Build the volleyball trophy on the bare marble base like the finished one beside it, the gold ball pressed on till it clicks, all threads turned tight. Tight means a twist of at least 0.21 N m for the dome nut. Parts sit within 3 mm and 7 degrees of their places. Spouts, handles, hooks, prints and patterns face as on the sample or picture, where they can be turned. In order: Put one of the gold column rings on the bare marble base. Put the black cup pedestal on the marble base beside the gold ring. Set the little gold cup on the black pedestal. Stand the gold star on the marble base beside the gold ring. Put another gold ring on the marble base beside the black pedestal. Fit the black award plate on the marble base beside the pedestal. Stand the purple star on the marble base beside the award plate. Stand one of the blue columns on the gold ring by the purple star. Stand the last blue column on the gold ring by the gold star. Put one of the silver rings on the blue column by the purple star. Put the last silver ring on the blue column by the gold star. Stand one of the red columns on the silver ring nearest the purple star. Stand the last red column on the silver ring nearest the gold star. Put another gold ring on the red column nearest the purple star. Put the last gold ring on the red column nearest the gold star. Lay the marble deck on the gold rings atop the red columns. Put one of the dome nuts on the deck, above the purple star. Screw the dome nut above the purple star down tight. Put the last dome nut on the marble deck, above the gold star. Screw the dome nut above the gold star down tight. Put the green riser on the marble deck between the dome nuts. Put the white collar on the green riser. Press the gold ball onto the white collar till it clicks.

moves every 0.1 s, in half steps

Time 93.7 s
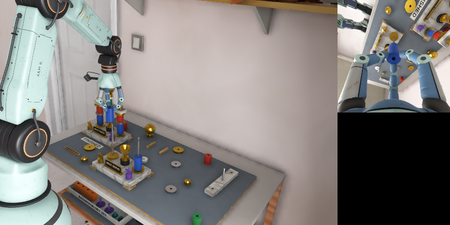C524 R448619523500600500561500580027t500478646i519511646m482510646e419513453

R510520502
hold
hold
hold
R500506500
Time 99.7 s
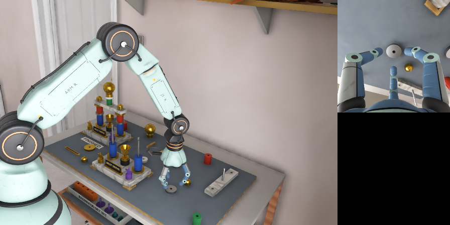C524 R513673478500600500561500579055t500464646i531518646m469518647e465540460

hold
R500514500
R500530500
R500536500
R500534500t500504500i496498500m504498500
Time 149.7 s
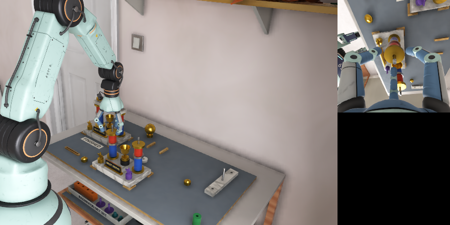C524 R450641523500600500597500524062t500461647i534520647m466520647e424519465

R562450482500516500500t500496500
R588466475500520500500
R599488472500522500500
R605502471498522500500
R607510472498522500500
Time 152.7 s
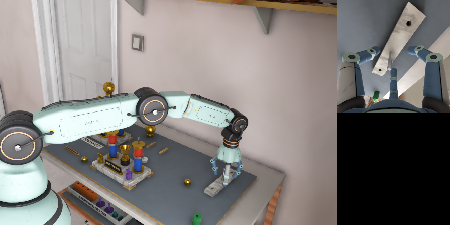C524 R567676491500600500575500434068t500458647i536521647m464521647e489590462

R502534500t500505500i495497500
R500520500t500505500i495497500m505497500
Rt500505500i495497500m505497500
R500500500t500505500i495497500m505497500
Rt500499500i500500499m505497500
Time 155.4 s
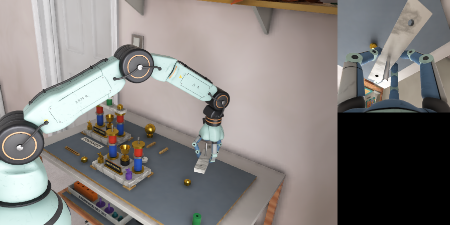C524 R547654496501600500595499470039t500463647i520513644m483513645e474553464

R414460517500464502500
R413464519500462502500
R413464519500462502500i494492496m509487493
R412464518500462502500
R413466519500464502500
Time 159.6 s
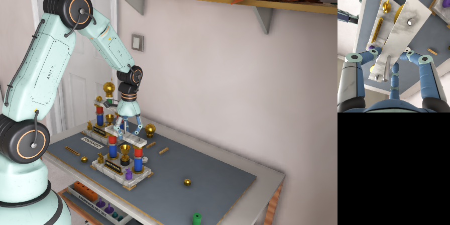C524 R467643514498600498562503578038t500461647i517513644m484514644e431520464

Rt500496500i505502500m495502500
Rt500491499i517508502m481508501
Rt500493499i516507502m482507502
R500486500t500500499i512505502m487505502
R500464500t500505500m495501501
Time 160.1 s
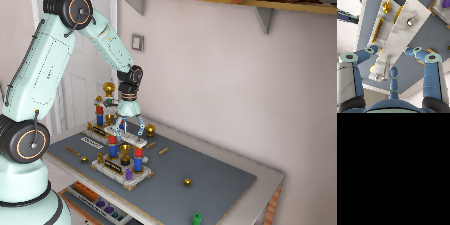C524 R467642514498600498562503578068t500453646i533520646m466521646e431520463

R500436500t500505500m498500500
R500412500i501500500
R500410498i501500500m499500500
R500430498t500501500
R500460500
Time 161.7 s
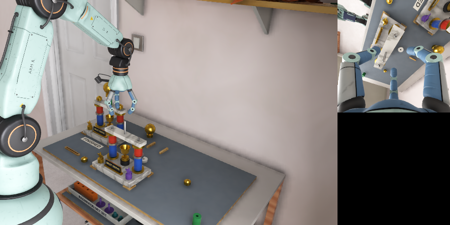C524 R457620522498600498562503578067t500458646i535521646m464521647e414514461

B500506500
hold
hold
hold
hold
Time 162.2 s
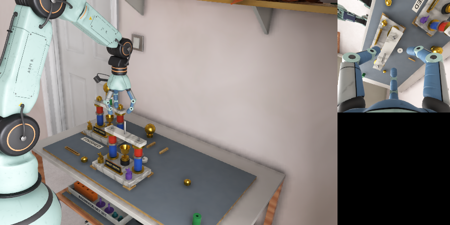C524 R456620522498600498562503578067t500458646i535521646m464521647e413514462

hold
hold
R512488494500498500500
R528482486500494500500t500506500i496497500m505497500
R555498476500490500500t500512500i490494500m510494500
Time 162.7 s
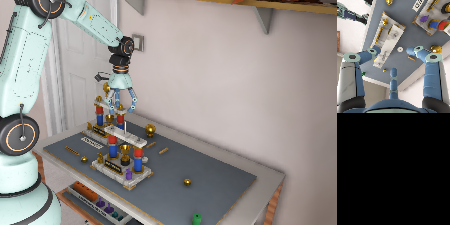C524 R459618521498600498560503580064t500460646i535520646m465520647e413514461

R578520465500486500500t500512500i490494500m510494500
R587538461500486498500t500504499i494496499m506496499
R587544461502486499500t500516495i480488492m520488492
R585548460500486498500t500506499i493496498m507496498
R585552460500484498500t500515495i484491493m517490492
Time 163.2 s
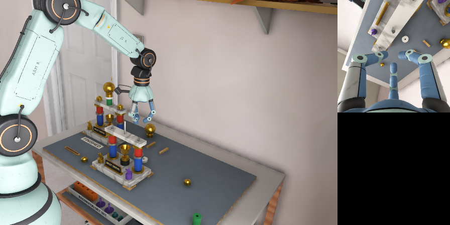C524 R481627510498600499550502587022t500479644i516509642m484509643e425519465

R585552460500484498500t500493503i509505504m491505504
R583552462501486496500
R580554463501486496500m488507505
R580554465500486498500
R580556463500486498500
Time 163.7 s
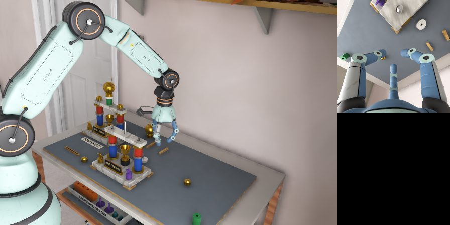C524 R504642500499600499537501593039t500472647i524514646m476514646e442529467

R582560464500486498500
R580562465500486498500
R576564466500486498500
R566572470501488496500
R557576476501488496500
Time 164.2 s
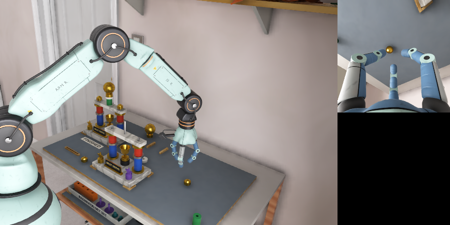C524 R523657491499600500525501597040t500472647i524514646m476514646e460544467

R536566486500490498500
R514550495
R502526500500498498500
R500508502
hold
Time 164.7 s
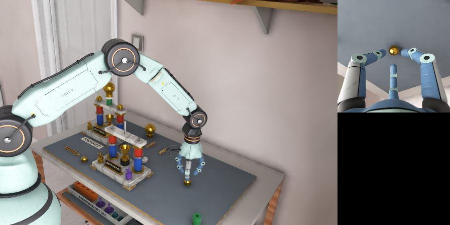C524 R530670488500600500519500598040t500472647i524514646m476514646e466553467

hold
R500518500
R500538500t500505500i496498500m504498500
R500544500
R500538500t500505500m504498500
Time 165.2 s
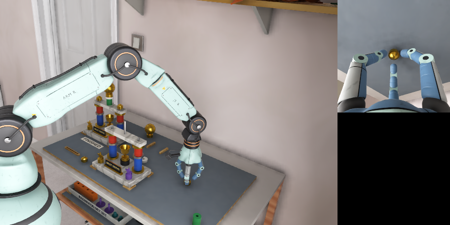C524 R530676488500600500519500598036t500474647i523513646m477513646e468556468

R500524500t500505500i496498500m504498500
Rt500505500m504498500
Rt500505500i496498500m504498500
Rt500505500i496498500m504497500
R500496500t500502499i499499499m502499499
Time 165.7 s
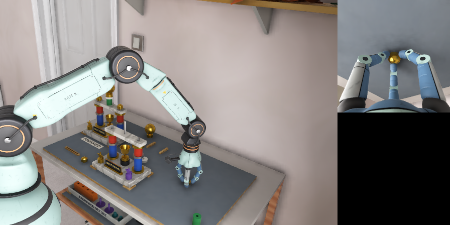C524 R530680488500600500519500598025t500481647i518511647m482511647e469558468

R500480502500498500500t500507496i492495496m509494495
R496458501500494500500t500513493i484491491m516490490
R481432502500482500500t500516492i480488489m520488488
R468414507500472500500
R452416511500466500500m518489490
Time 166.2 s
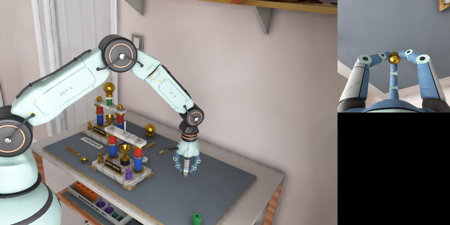C524 R526666489501600500507500600021t500483646i518510646m484509645e462548467

R440426513500464500500m518490490
R435432514500462502500
R435438514498464501500
R433440515498464500500
R430440517500462500500
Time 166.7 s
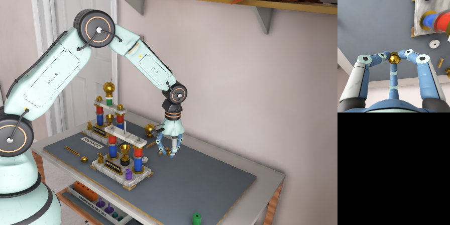C524 R509648493501600500473500596021t500483646i518510646m484510645e446531466

R430442517500462502500
R433446515500464502500
R433446515500462502500
R432450517500462502500
R430460517500464502500
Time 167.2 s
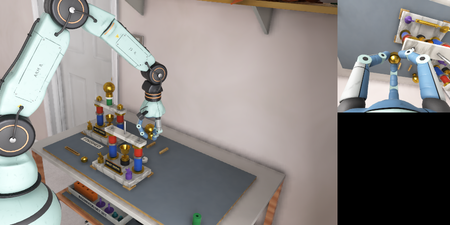C524 R490633497501600500440501580021t500483646i518510646m484510645e429519462

R433474515500466502500
R453500510500474500500
R474522504500484500500
R491520502500492502500
R498508501
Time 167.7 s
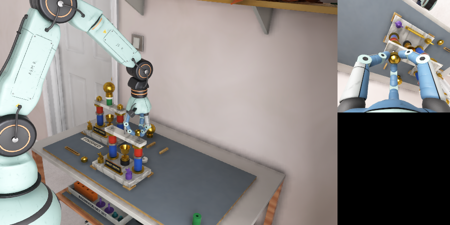C524 R479633500501600500425501566021t500483646i518510646m484510645e423516460

hold
Ri480489488
hold
R502506500
R504512501t500513494i483491491m515492493
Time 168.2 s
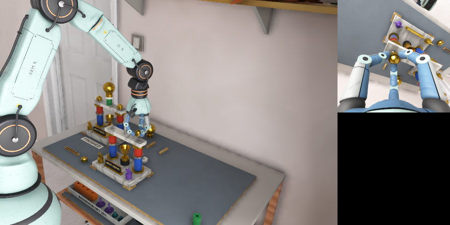C524 R479634500500600500425500566021t500483646i517510646m484510645e423517461

R502514499t500510495i486493493m512494495
R500512498
R500512500i486492493m513493494
R500514500
hold
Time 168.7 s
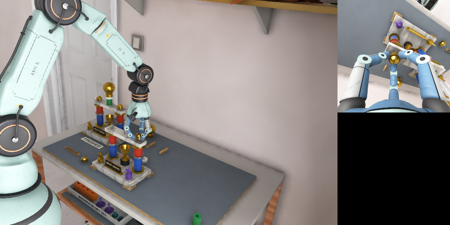C524 R479637500500600500425500566022t500483646i517511646m483510646e425518462

R498502500t500511495i486491492m515493493
Rt500513494i484490491m517492491
Rt500514493i482489489m519491490
R498502500500508500500t500518491i478487486m523488487
R498502500500544500500t500522488i473484481m527486482
R498502500500582500500i472484481m528485482
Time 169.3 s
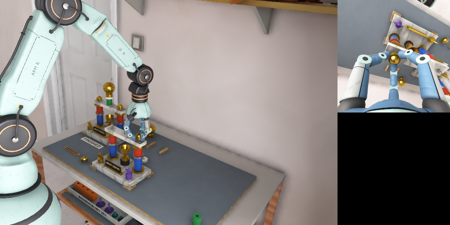C524 R479637500501600500435500576021t500483646i517510645m484509646e425518462

R498502500500602500500t500523487
R498502500500604500500
R498502500501606502500
R500502500501606502500
R500502500500604500500
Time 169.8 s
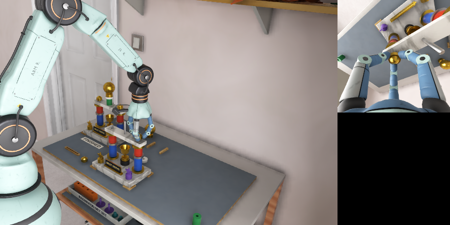C524 R479637500500600500526500597020t500483646i517510645m484509646e425518462

R500502502500604500500
R500502502500604500500
R501502502500606500500
R501500502500608500500
R502500500502606500500
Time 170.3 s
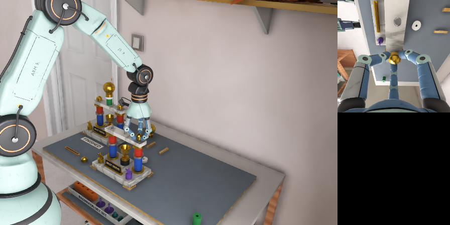C524 R479637500500600499594500533020t500483646i517509645m484509646e425518462

R502502500502606500500
R502502500500604500500
R504500501500606500500
R504500501500606500500
R504500501500604500500
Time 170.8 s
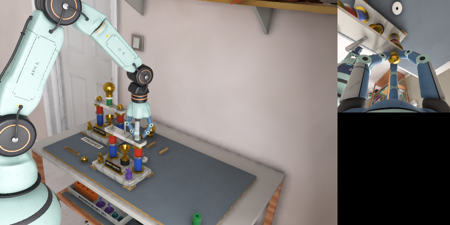C524 R479637500500600500580500439020t500483646i518509645m485509645e425518462

R504500499500606500500
R504500499500606498500
R504500499500606498500
R505500497500606500500
R503500497500604500500
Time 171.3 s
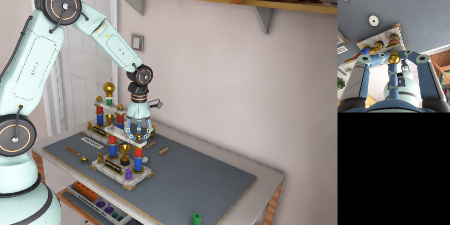C524 R479638500500600500494500400020t500483646i517509645m484509646e425518462

R503500497500606500500
R503500497500598500500
R503500497500562500500
R501500496500524500500
hold
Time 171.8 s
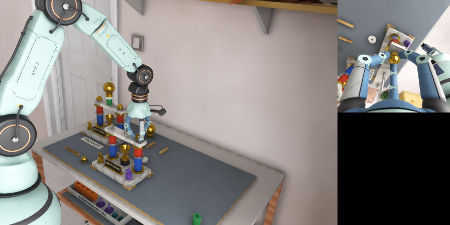C524 R479638500500600500433500426020t500483646i517509645m484509646e425518462

hold
R501500496500492500500t500512495i484492492m515493493
R499500496500486500500t500499500i499500500m501500500
R499500496498482500500t500498500i502501500m499501500
R499500498498476500500t500497500i504502500m498503500
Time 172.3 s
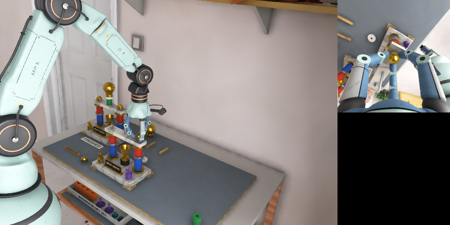C524 R479637500500600500439500421025t500480647i518510646m481509647e425518462

R500502500500446500500t500498499m498503499
R500500500500414500500i502501500
R500500500500400500500i500499500
R500500500500398500500i499499500
R500500500500396500500
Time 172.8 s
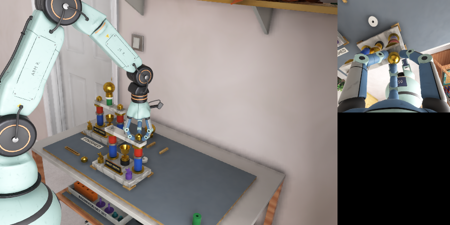C524 R479638500500600500509500400030t500478646i520511646m480511646e425518462

R500500500500396500500t500498501i501501501m499501501
R500500500500396500500
R500500500500398500500
R500500500500396500500t500499500i501501500
R500500500500398500500t500499500
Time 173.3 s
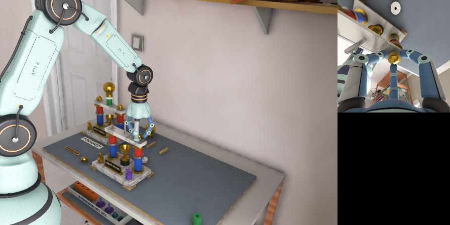C524 R479638500500600500588500452033t500476647i521512646m479512647e425518462

R500500500500398500500
R500500500500396500500
R500500500500398500500
R500500500500396500500
R500500500498396500500m499500500
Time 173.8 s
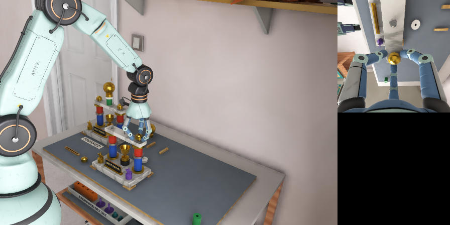C524 R479638500500600500589500546034t500475647i522512646m479512647e425518462

R500500500498398500500
R500500500500398500500
R500500500500396500500
R500500500500396500500
R500500500500398500500
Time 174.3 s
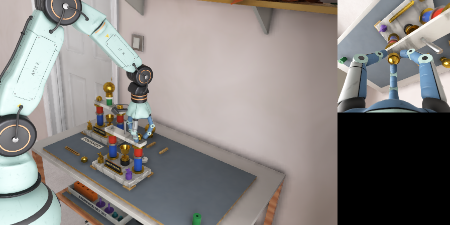C524 R479638500500600500511500599034t500475647i522512646m478512647e425518462

R500500500500398500500
R500500500500396500500
R500500500500398500500
R500500500500396500500
R500500500500396500500
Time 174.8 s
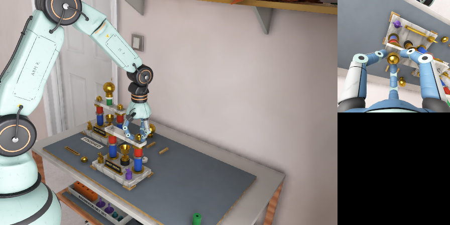C524 R479638500500600500424500565034t500475647i522512646m478512647e425518462

R500500500499396498500
R500500500500396498500
R500500500500404500500t500505500i496498500m505498500
R500500500500434500500
R500500500500468500500t500505500i496498500
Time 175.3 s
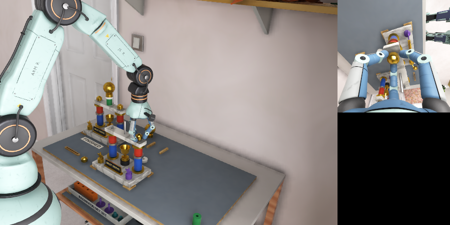C524 R479638500500600500401500486028t500478647i519511646m481511647e425518462

R500500500500488500500t500501500i499500500m501499500
R500500500500502500500t500509496i490494495m511494495
R500500500500544500500t500514493i484490491m517490490
R500500500500586500500t500512494i487492493m514492492
R500498500500602500500t500514493i485491491m516489490
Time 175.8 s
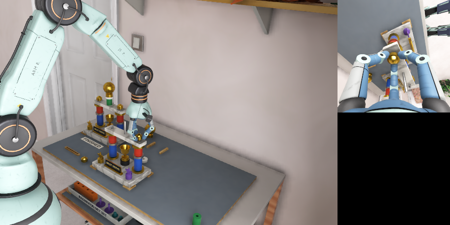C524 R479638500500600500401500512022t500481646i516509645m484511646e425518462

R500498500500606500500t500516492i482490489m518487489
R500498498500608500500t500518491i479488487m521486486
R500498498500608500500t500520489i477486485m523484484
R500498500500608500500t500522487i475485482m526483481
R498498500500606500500t500522488
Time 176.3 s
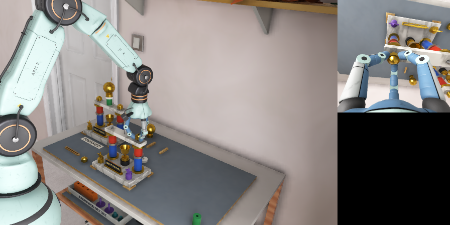C524 R479638500501600499458501591021t500481646i515510645m484510645e425518462

R499498498502606500500
R500496498502608500500i476484483m526482481
R500496498500608500500
R498498500500606500500
R498498500500608500500
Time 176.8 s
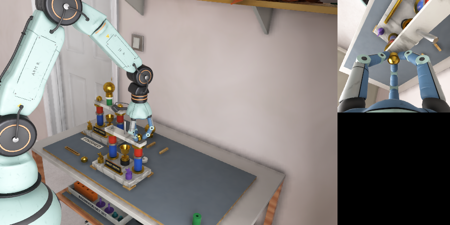C524 R479638500501600500554500584021t500482645i515510645m484510645e425518462

R499496498502606500500
R499496498502606500500
R499496498500608500500
R498496500500608500500
R498496500500606500500
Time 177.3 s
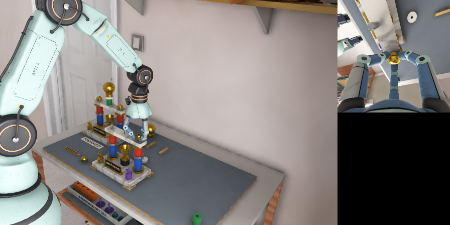C524 R479638500501600499600499499021t500482645i515510645m485511645e425518462

R498496500502608500500
R498496500502608500500
R498496500500608500500m525481481
R498496500500606500500
R498496500500606500500
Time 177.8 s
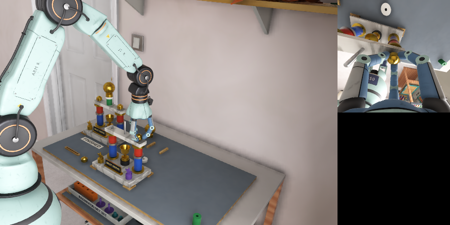C524 R479638500500600500552500415021t500481646i515510645m485510645e425518462

R498496500500608500500
R498496500500610500500
R498496500500606500500
R498496500500608500500
R498496500500598500500
